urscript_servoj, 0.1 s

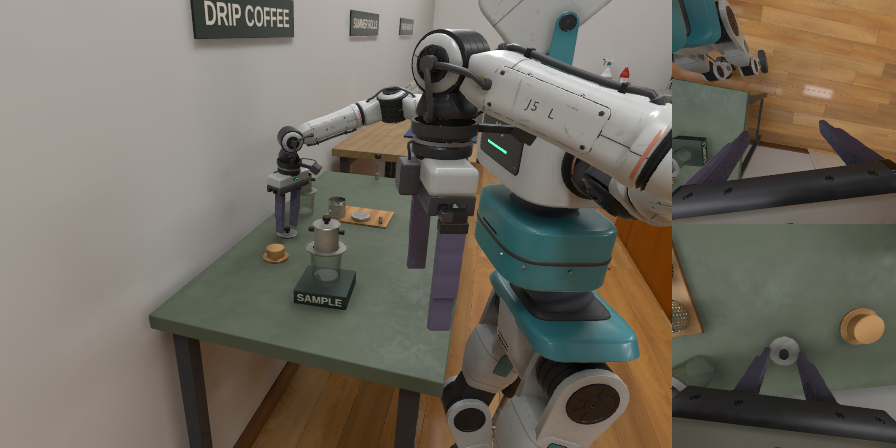R joints 89 45 -108 62 -86 70 -127, 581 -398 34, 6 -5 -100, 58 82 0, 50. L joints 132 75 -106 120 111 -106 46, 339 345 278, 0 0 -100, 0 100 0, 128. Torso joints 384. Base. Camera 462 821 564, -2 -92 -40, -100 1 2
servoj([1.5480, 0.7860, -1.8816, 1.0885, -1.4996, 1.2270, -2.2208]) # right
rq_move(156) # right
servoj([2.2957, 1.3156, -1.8531, 2.0859, 1.9392, -1.8504, 0.7950]) # left
rq_move(0) # left
set_torso([0.384])
set_base([0.000, 0.000, 0.0000])

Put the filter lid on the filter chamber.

servoj([1.5336, 0.7805, -1.8818, 1.0818, -1.5027, 1.2121, -2.2202]) # right
